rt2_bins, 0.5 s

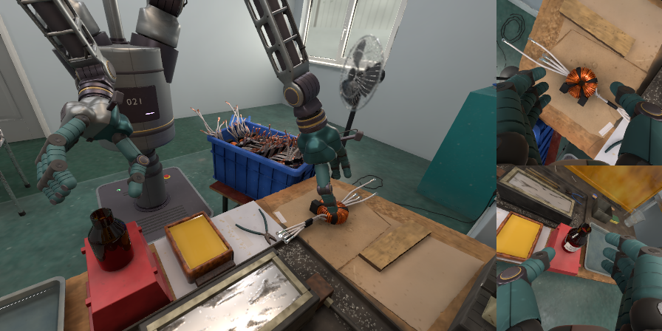R 636 -189 238, 81 -18 -56, 13 -87 47, 114, tips 0 -72 232, 37 70 234, 0 70 234, -37 70 234. L 833 439 122, 33 34 -88, 55 -83 -11, 148, tips 0 89 232, 37 -87 235, 0 -87 235, -37 -87 235. Camera 1150 -168 558, -69 52 -51, 57 82 6

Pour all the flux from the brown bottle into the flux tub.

0 123 135 111 183 96 85 110 128 128 128 128 128 128 128 128 128 128 128 128 128 128 128 128 128 128 68 128 128 128 128 128 128 128 128 128 128 128 128
